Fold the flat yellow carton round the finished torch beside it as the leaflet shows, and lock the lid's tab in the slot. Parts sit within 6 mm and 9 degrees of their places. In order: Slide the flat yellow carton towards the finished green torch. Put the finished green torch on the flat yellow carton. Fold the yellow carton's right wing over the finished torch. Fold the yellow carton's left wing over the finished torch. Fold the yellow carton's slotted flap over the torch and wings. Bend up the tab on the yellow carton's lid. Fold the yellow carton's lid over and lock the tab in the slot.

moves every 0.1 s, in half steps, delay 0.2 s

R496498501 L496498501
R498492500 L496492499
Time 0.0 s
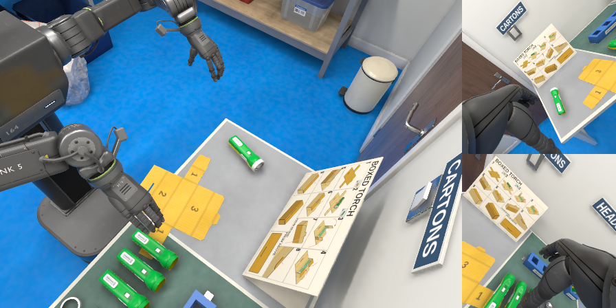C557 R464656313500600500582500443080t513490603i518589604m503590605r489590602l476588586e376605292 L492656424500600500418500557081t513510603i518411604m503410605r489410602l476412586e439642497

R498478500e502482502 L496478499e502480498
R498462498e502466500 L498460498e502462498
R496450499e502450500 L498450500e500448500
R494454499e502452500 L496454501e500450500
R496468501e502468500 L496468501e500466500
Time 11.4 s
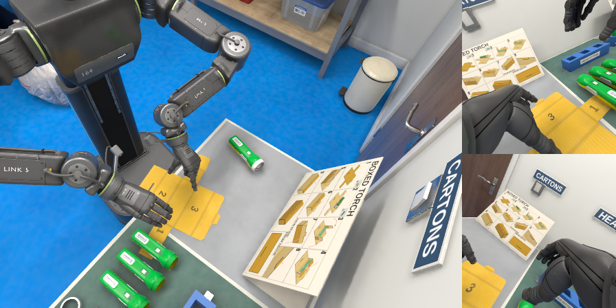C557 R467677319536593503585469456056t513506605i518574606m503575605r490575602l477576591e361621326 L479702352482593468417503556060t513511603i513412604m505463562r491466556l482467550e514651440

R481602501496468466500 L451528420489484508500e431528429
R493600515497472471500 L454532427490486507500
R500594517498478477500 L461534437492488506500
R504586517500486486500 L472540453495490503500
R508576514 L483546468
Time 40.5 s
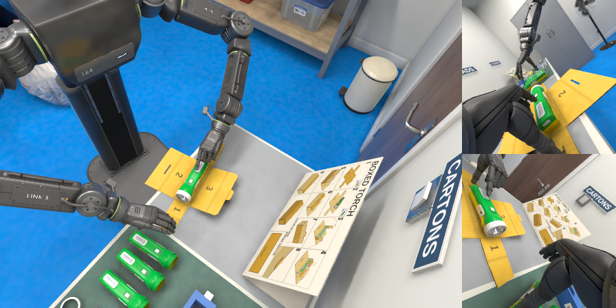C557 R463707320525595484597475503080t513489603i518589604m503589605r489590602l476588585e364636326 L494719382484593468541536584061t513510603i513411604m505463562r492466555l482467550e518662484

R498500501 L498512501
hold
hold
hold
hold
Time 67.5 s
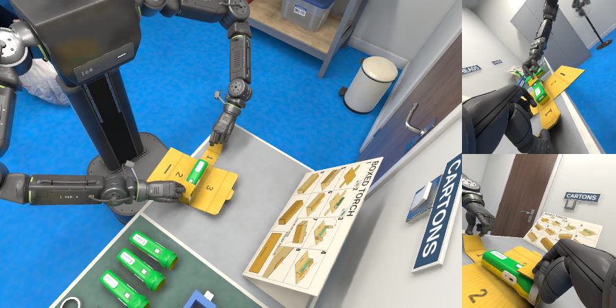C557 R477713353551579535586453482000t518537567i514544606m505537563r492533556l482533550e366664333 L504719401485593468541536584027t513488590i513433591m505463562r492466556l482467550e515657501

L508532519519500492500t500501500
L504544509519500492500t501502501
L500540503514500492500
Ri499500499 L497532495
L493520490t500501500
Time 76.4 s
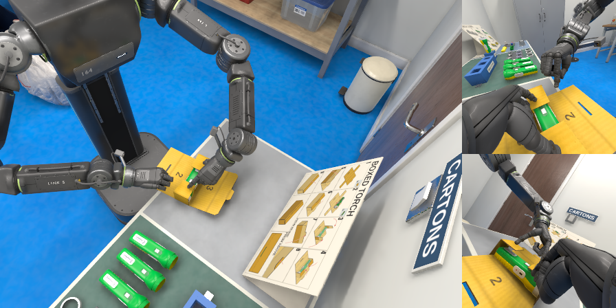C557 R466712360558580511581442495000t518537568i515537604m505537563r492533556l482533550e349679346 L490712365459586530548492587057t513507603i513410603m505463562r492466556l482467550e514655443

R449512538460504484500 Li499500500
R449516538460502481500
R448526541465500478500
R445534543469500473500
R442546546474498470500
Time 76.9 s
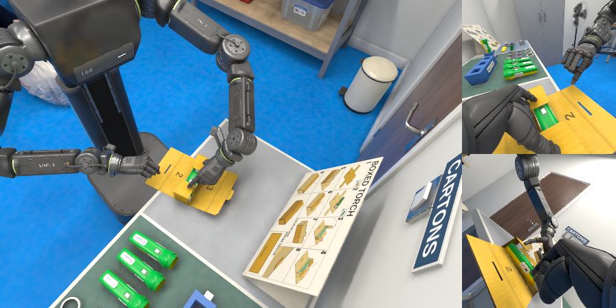C557 R457714367567573489574434510000t518537567i515539604m505537563r492533556l482533550e338687360 L490712365459586530548492587057t513506603i513411604m505463562r492466556l482467550e514655442

R442552546477498467500
R455542534483498475500
R477524519
Li499500500
hold
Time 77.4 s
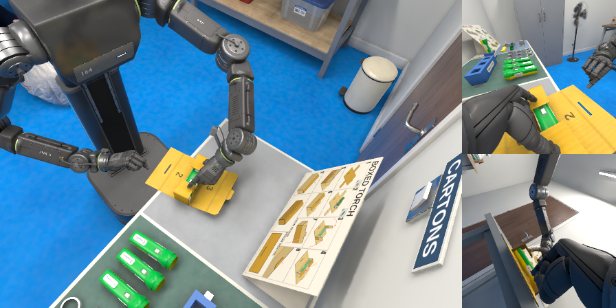C557 R446722375581555478559423524000t518537567i515539604m505537563r492533556l482533550e328694391 L490712365459586530548492587057t513506603i513411604m505463562r492466556l482467550e514655442

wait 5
R498500501
hold
hold
hold
Lt500500499
hold
hold
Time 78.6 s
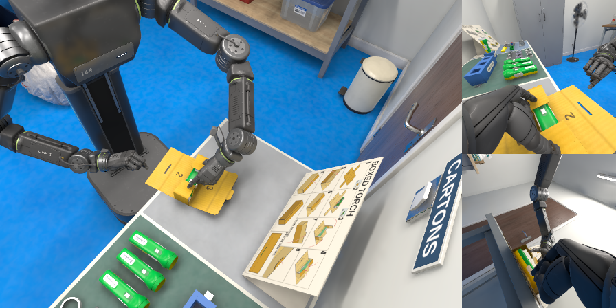C557 R446722375581554478558423524000t518537567i515539604m505537563r492533556l482533550e328694393 L490712365459586530548492587056t513506603i513411604m505463562r492466556l482467550e514655442

hold
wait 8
Li499501500
hold
hold
hold
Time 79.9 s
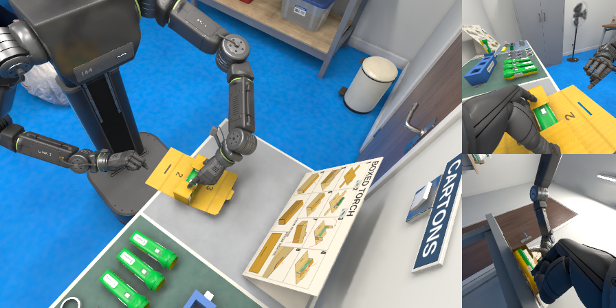C557 R446722375581554478558423524000t518537567i515539604m505537563r492533556l482533550e328694393 L490712365459586530548492587057t513506602i513411604m505463562r492466556l482467550e514655442

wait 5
Li500501500
hold
hold
Li500503501
Li500504501
Li499506501
Li499506501
Li499507502
R503506500499500496500 Li499507502
R506522498496500491500 Li499508502
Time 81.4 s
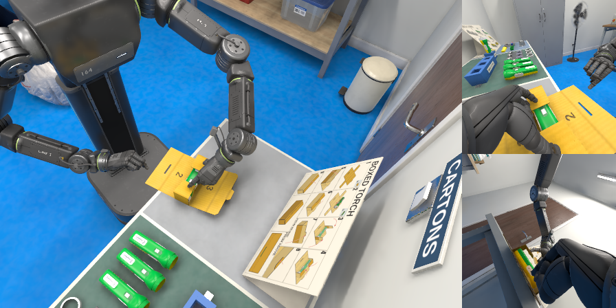C557 R446722375581554478558423524000t518537567i515539604m505537563r492533556l482533550e328694393 L490712365459586530548492587055t514506602i513414604m505463562r492466556l482467550e514655442

R511536495494500487500 Li499508502
R515540494494500487500 Li499508501
R517534493e538524520 Li499507501
R517522493e531520510 Li499505501
R517506493e519512499 Lt501500501
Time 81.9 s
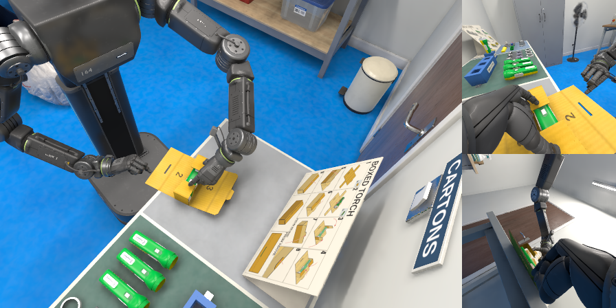C557 R448728374585548476553419527000t518537567i515539604m505537563r492533556l482533550e332698397 L490712365459586530548492587052t513506602i513421606m505463562r492466556l482467550e514655442

R511482495e504502488 Lt501500500
R508462497e492494486 Lt501500500i499502500
R506446498502502499500e487492485 Lt502500500i499501500
R511442495503504498500 Lt504500501
R519440492507508495500 Lt502500501i499500500
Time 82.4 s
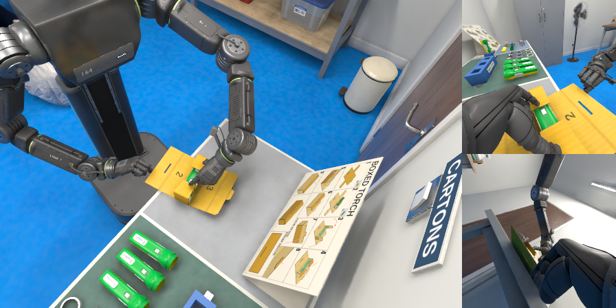C557 R451726372585547476553419527000t518537567i515539604m505537563r492533556l482533550e336700397 L490712365459586530548492587052t515507602i513422606m505463562r492466556l482467550e514655442

R528442488508510494500 Lt501499500
R536444485511514492500 Li499499500
R541450481514516492500 Lt499500499i499499499
R547456480513516494500 Lt499500500i499498499
R548462478511514495500
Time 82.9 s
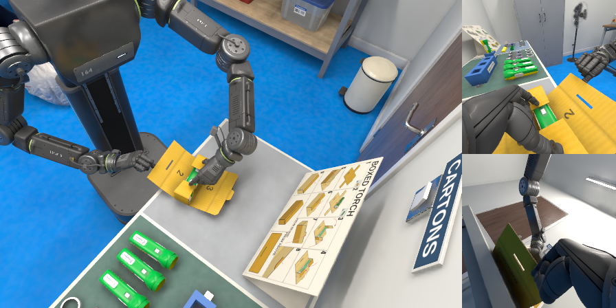C557 R456714370585546473551416519000t518537567i515538604m505537563r492533556l482533550e336700395 L490712365459586530548492588052t517507603i513421606m505463562r492466556l482467550e514655442

R550470477512512496500i499503501 Lt501499501i500498499
R552478476514512500500i499504501 Lt500499501
R552486476515512504500 Li500498500
R552490476517514507500i499504501 Li500499500
R548498478517514510500 Lt499500499
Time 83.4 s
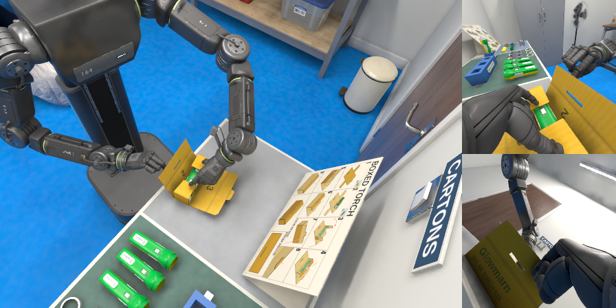C557 R466707365583547469550414505000t518537567i515538604m505537563r492533556l482533550e346704396 L490712365459586530548492587053t518507603i513420605m505463562r492466556l482467550e514655442

R542504480517514510500i499505502
R536510485515512511500 Li499500500
R526510489514510512500i499505502 Lt500500501
R517514493514510512500i499505501
R511516495512508514500 Lt501498501i500501501
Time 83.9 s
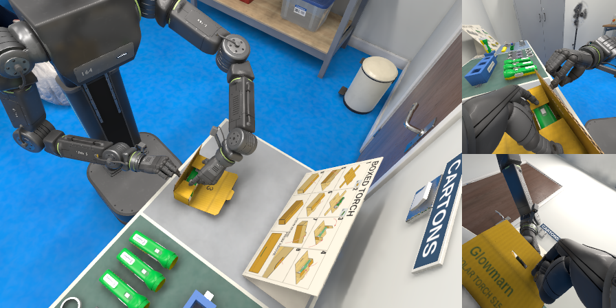C557 R476707360576556468556418489000t518537567i514540605m505537563r492533556l482533550e356707394 L490712365459586530548492587053t517507603i513420606m505463562r492466556l482467550e514655442

Ri500503501 Lt500499500
R503510498503502505500i500501500 Lt498501499i500501500
Lt495504500i499500500
Li499499499
Ri500498500 Li498498499
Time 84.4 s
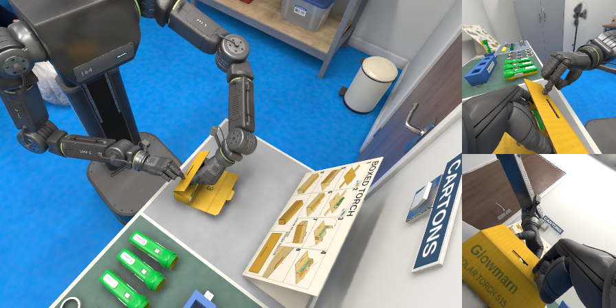C557 R477709360571563469560422482000t518537567i514545606m505537563r492533556l482533550e359707394 L490712365459586530548492587054t516508603i514421606m505463562r492466556l482467550e514655442

Ri500498500 Lt498501500
hold
hold
Ri501497499
Ri501496499
Lt498501500
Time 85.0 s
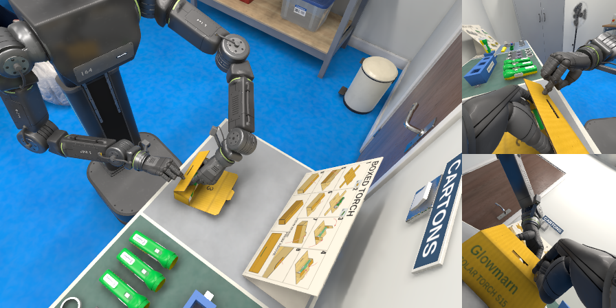C557 R477709360571563469560422482000t518537567i514544606m505537563r492533556l482533550e360707394 L490712365459586530548492587056t513510603i513420606m505463562r492466556l482467550e514655442

Ri500497499
Ri500495498
hold
Ri501495498
L500502500
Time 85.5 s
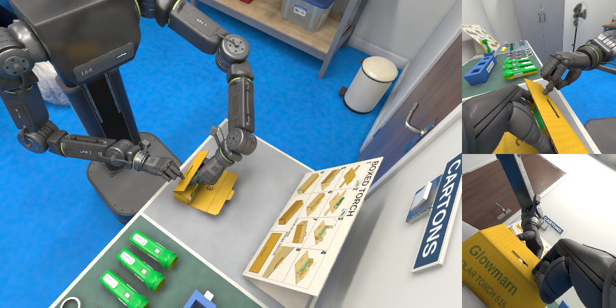C557 R477709360571563469560422482000t518537567i514541605m505537563r492533556l482533550e360707394 L490712365459586530548492587057t513511603i513420606m505463562r492466556l482467550e514655442

Ri500497499
Li498500500
Lt498499500
Ri500499500
hold
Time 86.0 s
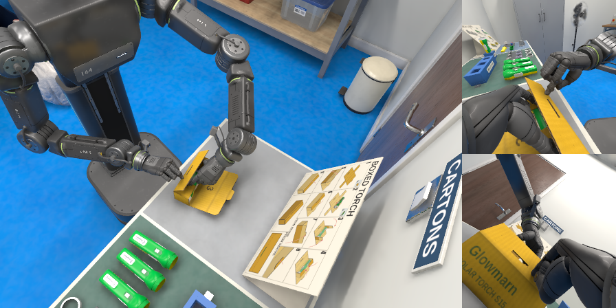C557 R477709360571563469560422482000t518537568i515538604m505537563r492533556l482533550e360707394 L490712365459586530548492587057t512511603i513420606m505463562r492466556l482467550e514655442

Lt499499500
Ri500499500
Ri500501500
hold
Lt500499500i499499499
Ri500501501
Lt500498500
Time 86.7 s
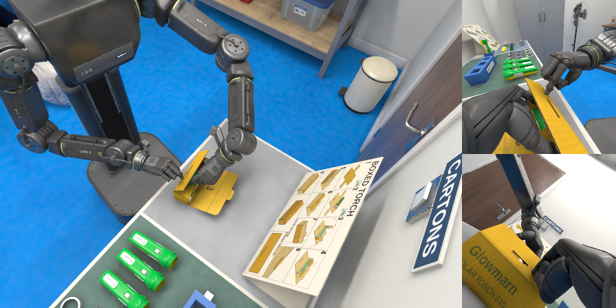C557 R477709360571563469560422482000t518537567i515539604m505537563r492533556l482533550e360707394 L490712365459586530548492587057t512511603i513420606m505463562r492466556l482467550e514655442

Ri499502501
Ri499500500 Lt500497501
Ri500499500 Lt500496501i499501500
Ri500499500 Li499501501
Lt500496501i499502501
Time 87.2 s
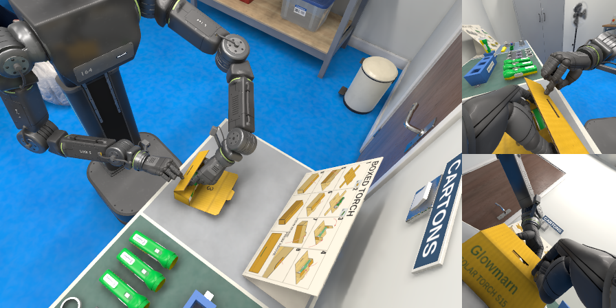C557 R477709360571563469560422482000t518537567i515540604m505537563r492533556l482533550e359707394 L490712365459586530548492587056t513509603i513420605m505463562r492466556l482467550e514655442

R502508499502502503500i500501500 L502502499t500497501i499502501
R503512498505504507500 L505500497
R503516498 L511498495498500497500t500499500
R505516497 L517494493497500492500t499500499
R505518497 L525488487492500486500i499499499
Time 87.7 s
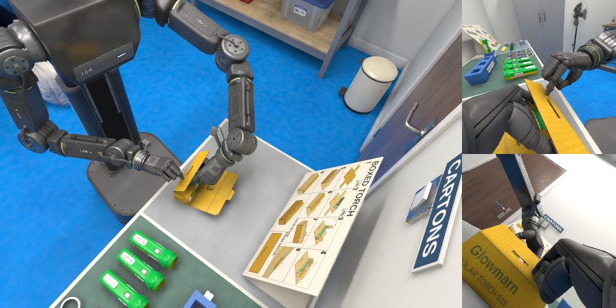C557 R477709360570565469561424479000t518537567i514541605m505537563r492533556l482533550e360707394 L491712365460586530548492587051t514506604i513422606m505463562r492466556l482467550e513655442

R505518497 L533480484491500480500t499502500i500498499e509468499
R505518497i500497499 L542470480486500473500t500503500i501497499e512462499
R503518498 L547462477484500467500t500499501i500499501
R500518497i500496499 L553464468488492465500t500492498i500505495
R499518498 L551472462494484463500t500486493i500511487
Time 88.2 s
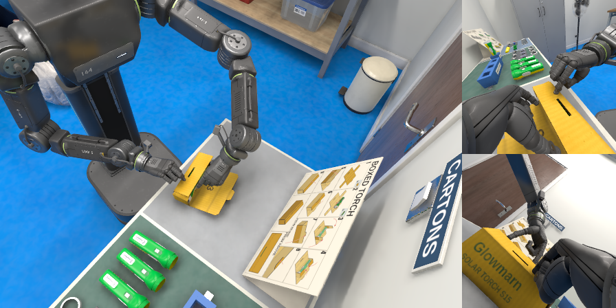C557 R478711360569565469562424479000t518537567i514542605m505537563r492533556l482533550e361707394 L497709362471593524547491588055t513509603i512420605m505463562r492466556l482467550e515651441

Ri501494498 L539482468496484473500t500485487i501509486
Ri501495498 Lt500488489i501507490
Ri501494498 L508498494499498496500t500490493i501509497
R502512499i501491497 Lt501490497i501510499
Ri501491497 L500500500t501494499i501505500
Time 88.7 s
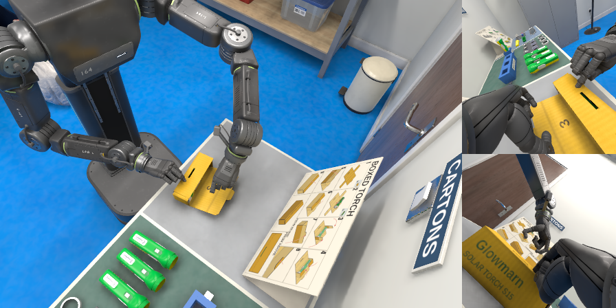C557 R478712360570565469561424479000t518537567i514545606m505537563r492533556l482533550e361707395 L506704356488598519538487592027t513488591i513435592m505463562r492466556l482467550e515644440

Ri502490497 Li501505500
hold
hold
Ri501490496 Lt500497500
Ri501490496 L500500500500498500500
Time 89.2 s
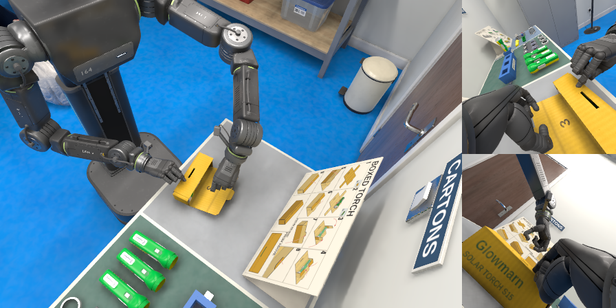C557 R478712360570565469561424479000t518537567i514544606m505537563r492533556l482533550e361707395 L506704356489598519538487591016t514482590i515443592m505463562r492466556l482467550e515644440

R502512499496490505500 L506506498503488498500t500497500
R500510497490476510500 L514514495508474494500i500503499r500500499
R499510496486466515500 L521520492511464492500t500501500i499500500
R499508496484462516500i502489496 L523522491513460491500t501500500i500499500
R499508496484462516500 L523522491512458489500e493484483
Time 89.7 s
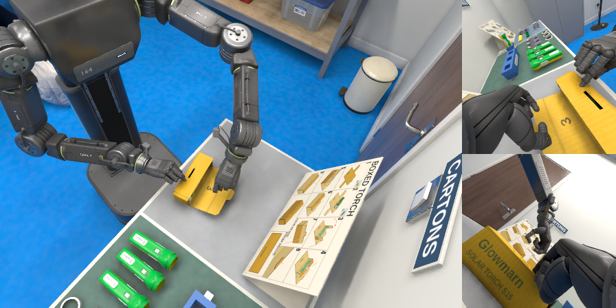C557 R478712360570565472565425487000t518537567i514543605m505537563r492533556l482533550e360706390 L508706355489597520530484594012t514478590i515445591m505463562r492466555l482467550e515643439

R500508497484462516500i502489496 L524522493512458489500t500499500e491484477
R500508497484460516500i502489495 L524522493510456490500
R500508497484460516500i502488495 L524522493511458492500
R498508497486460515500 L524520493510458490500
R498508497486462515500i502488495 L525522494512458489500
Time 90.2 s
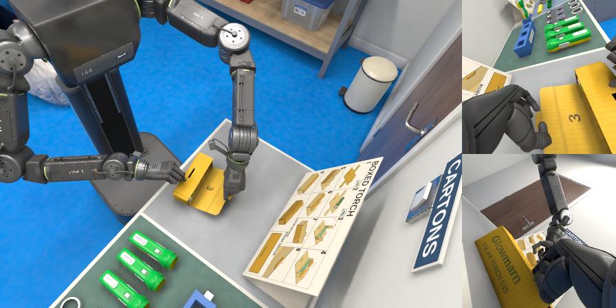C557 R479712359570570483572432515000t518537567i514541605m505537563r492533556l482533550e357695360 L513711353488596526498474596012t514478590i515443591m505463562r492466555l482467550e514641436

R496510498489472512500 L523522494512458489500
R496510498493484507500 L523524494511460492500
L518526495510468493500
L515532497508478494500
Ri501487494 L509536499505486497500
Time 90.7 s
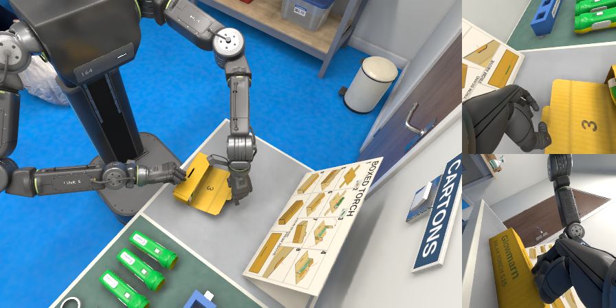C557 R479711359567573491571439535000t518537567i516542605m505537563r492533556l482533550e361678341 L518716352485594530465466587012t514478590i515443591m505463562r492466555l482467550e509641429

L504540499
L500542500503498500500
Ri503487494 L500542500
Ri503487494 L498532501
Ri503486494
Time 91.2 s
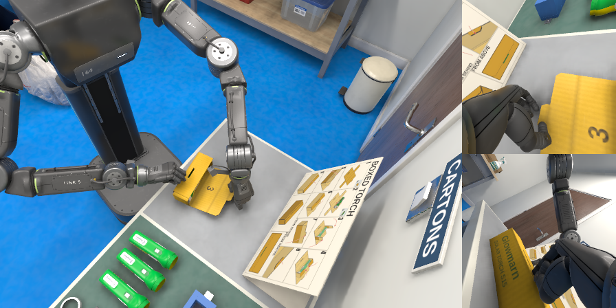C557 R479711359567574492571439535000t518537567i514541605m505537563r492533556l482533550e361678341 L520724351484593532459464584012t514478590i515443591m505463562r492466555l482467550e506646426

hold
Ri503487494
Ri503488494
hold
hold
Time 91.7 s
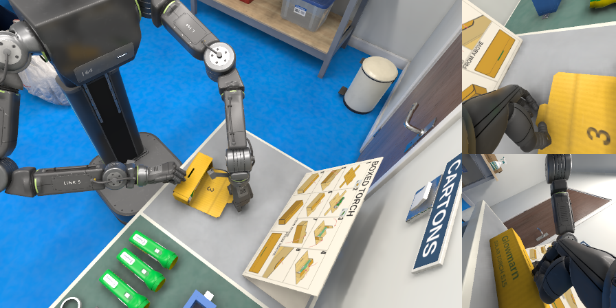C557 R479711359567574492571439535000t518537567i514540605m505537563r492533556l482533550e361678341 L520727351484593533460464584012t514478590i515443591m505463562r492466555l482467550e504649425

Ri502489495 L495500503
L489500505e504490502
L486500508
R498512501500500503500i501488494 L484498509
L489500508489500495500
L495502506478500489500
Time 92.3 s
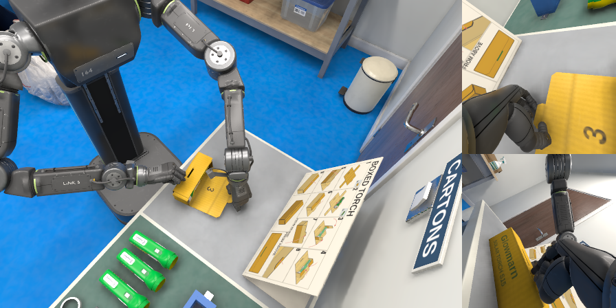C557 R478711359567573492571439535000t518537567i517541605m505537563r492533556l482533550e361677341 L518727352484593533459464584012t514478590i515443591m505463562r492466555l482467550e505647425

Ri502490496 L498506504467500484500
L498506504463500482500
Ri502490495 L498506504461500483500
R498512501i502487494 L496506505462500485500i500502499
L495504503462500485500t501501501
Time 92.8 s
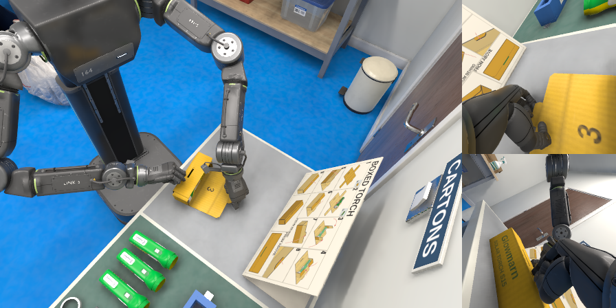C557 R478711359567574491571439535000t518537567i516540605m505537563r492533556l482533550e361677341 L517728352494599515457484589013t514478590i514442592m505463562r492466555l482467550e512643433

L495500503461500483500t501501502
Ri504487494 L493498505463500482500e516542550
Ri503487494 L491496504464500484500i500503498
L489496505471500486500t502502503i500504498
Ri503488494 L487498506481500491500t502503503
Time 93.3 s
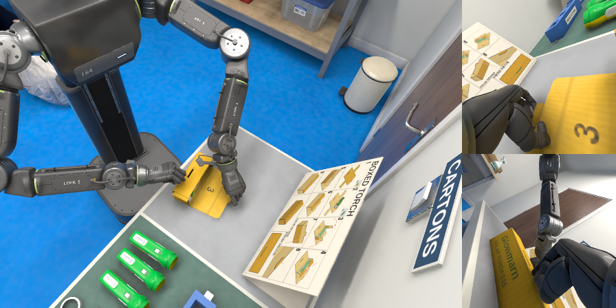C557 R479711359567574492571439535000t518537567i514539604m505537563r492533556l482533550e361677341 L517728352506599488457514589011t513476589i514441592m505463562r492466555l482467550e516649443

Ri503489494 L485500506493500497500
L483502507507500503500t501504502
L483504507517500507500i500504498
L485506506525500512500
Ri502491496 L489506505528500512500t500502500
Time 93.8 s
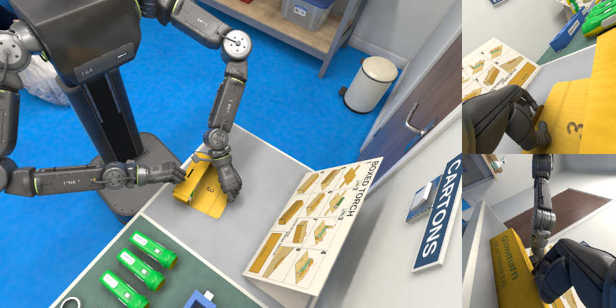C557 R479711359567574492571439535000t518537567i515540604m505537563r492533556l482533550e361677341 L515727353510597479458523588012t515477592i514442592m505463562r492466555l482467550e516653447

L492506503528500512500
L498504501521500509500t500501500
Ri501488495 Lt500501499
Ri500488494 Li499500501
Lt499499499i499499501
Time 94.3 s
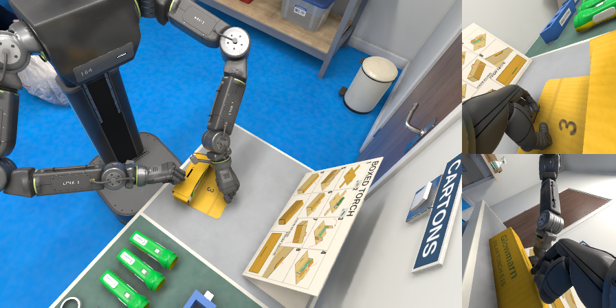C557 R478711359567574491571439535000t518537567i517540605m505537563r492533556l482533550e361677341 L512728354501600498457502590012t515479592i515446590m505463562r492466555l482467550e515645439

Ri504487494 Li499498502
Li499497502
Lt500499500
Li499497501
Ri503489494 Li499497501
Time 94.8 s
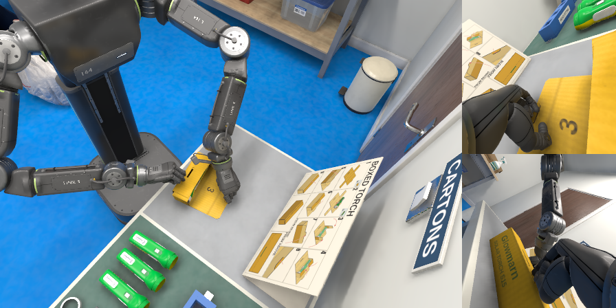C557 R478711359567574492571439535000t518537567i515539604m505537563r492533556l482533550e361677341 L512728355501600499457502590012t514479590i515446591m505463562r492466555l482467550e515645439

Li499497501
Ri503489495 L500496500503498500500i499497501
Ri502490495 L502482499507498503500i499497502e499474491
L503466500512498506500e499458484
Ri503489495 L501450502515498507500i499498501
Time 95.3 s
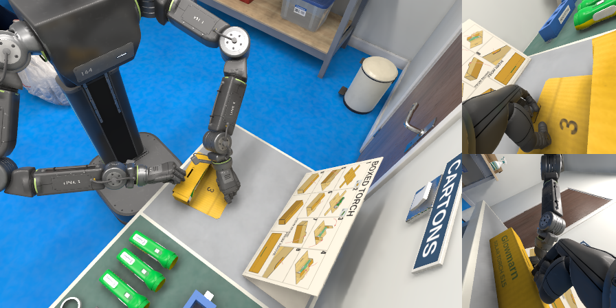C557 R478711359567574492571439535000t518537567i515539604m505537563r492533556l482533550e361677341 L512728355501600499457501590012t514478591i514444591m505463562r492466555l482467550e515645439

Ri502490495 L497442502516496509500
L492436506516494509500i500501499
Ri503489495 L489442505515496507500
Ri502490495 L493462505i500502499
hold
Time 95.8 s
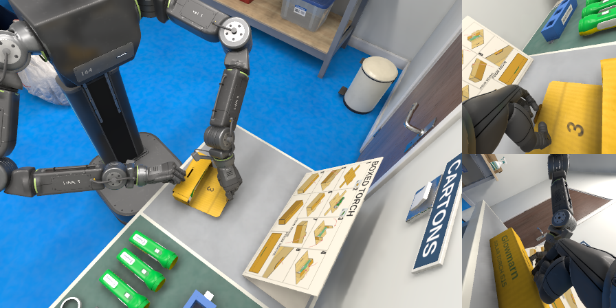C557 R478711359567574492571439535000t518537567i515539604m505537563r492533556l482533550e361677341 L512718355495600508455491589013t514478591i514441593m505463562r492466555l482467550e515636437

L498496501
Ri502490496
Ri502491496
Ri502490495 Lt502499500i500499501
Ri502488494 Lt517491502i499488506m499500510r500500502
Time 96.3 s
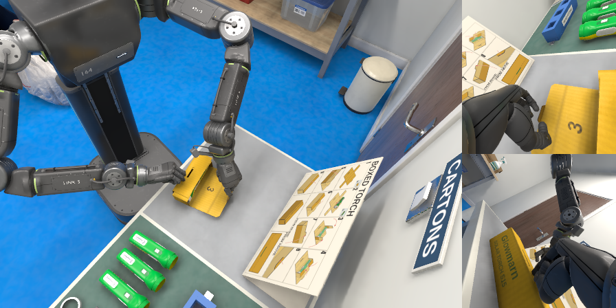C557 R478711359567574492571439535000t518537567i515539604m505537563r492533556l482533550e361677341 L511713356494599512454486588012t514478591i514443592m505463562r492466555l482467550e515632437

Ri501489495 Lt534476498i500466506m498483534r499498521l501501507
Ri502489495 Lt538461487i503450497m498441540r496469544l495486531
Ri503489495 Lt524452475i507455487m499414515r494425532l487453535
Lt501456472i507474487m500430492r495420507l483432513
Lt492472480i506491493l487446493
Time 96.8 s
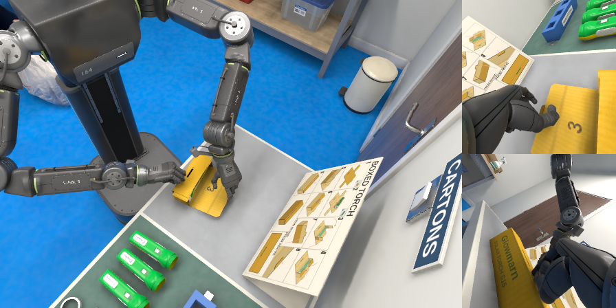C557 R478711359567574492571439535000t518537567i515539604m505537563r492533556l482533550e361677341 L511713356494599512454486588017t547457590i514409599m503446598r491463580l483468562e515632437

Lt492488492i502499499r500486492l495477488
Lt497502502i497514511m500511507l500496496
Lt495515510i492540521m500550515r501525511l502512507
Lt487528511i493563518m501579492r504565502l508545509
Lt477536504i497559507m502569464r505574470l514562487
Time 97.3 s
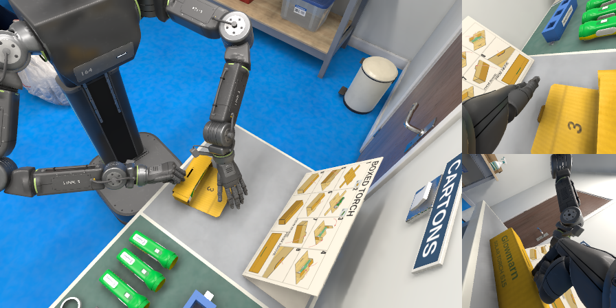C557 R478711359567574492571439535000t518537567i515539604m505537563r492533556l482533550e361677341 L511713356494599512454486588020t551415563i520388589m503379593r486387589l465402577e515632437

Lt474534495i501538498m500536460r504550457l512549467
Lt483521495i501513497m500509479r502516469l510520469
Lt490511497i500504499m501502494l503503483
Lt496504498i499500500m501501496r500500495l501500494
L499502508504498502500t497503499i500502499r500500496
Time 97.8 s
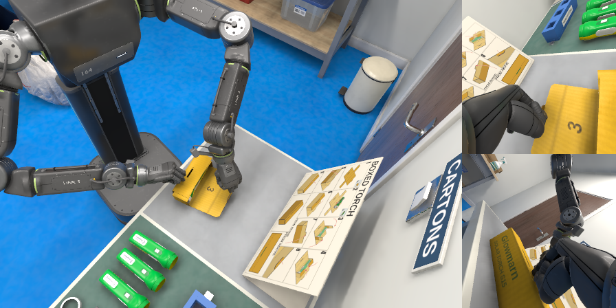C557 R478711359567574492571439535000t518537567i515539604m505537563r492533556l482533550e361677341 L511713356494599512454486588000t523459570i514457605m505463566r491466560l481467557e515632437

L492504530512498506500m500500498
L484506550521498512500l500500499e509490513
Re501502502 L480508563525498514500e509488516
L476508563528498515500
L477510558526498513500i500499501
